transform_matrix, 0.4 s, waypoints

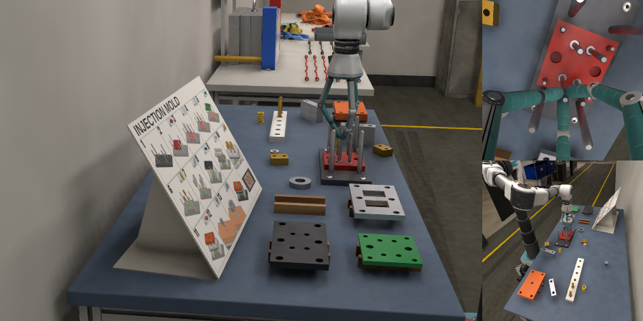R 461 -78 103, 0 0 -100, -97 23 1, 3, tips 0 -5 199, 8 5 199, -7 5 199. Base. Camera 672 1365 532, 2 -94 -33, -100 -3 1
matrix: -0.234 -0.972 -0.005 0.461 -0.972 0.234 0.005 -0.078 -0.003 0.005 -1.000 0.103; gripper: 0.003; thumb: 0.000 -0.005 0.199; index: 0.008 0.005 0.199; middle: -0.007 0.005 0.199
base: 0.000 0.000 0.000

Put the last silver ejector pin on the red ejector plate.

matrix: -0.234 -0.972 -0.004 0.461 -0.972 0.234 0.004 -0.078 -0.003 0.004 -1.000 0.101; gripper: 0.000; thumb: 0.000 0.002 0.196; index: -0.006 -0.002 0.193; middle: 0.007 -0.001 0.193
